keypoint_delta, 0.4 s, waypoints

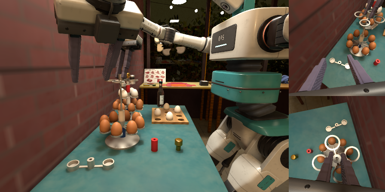R -98 46 628, -16 94 -29, -87 0 49, 21. L -123 23 351, -37 71 60, 85 0 53, 59. Base. Camera 339, 0 21 98, 100 1 0

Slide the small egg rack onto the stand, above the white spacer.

R498568497480499509516499488 L500500500 B500500500
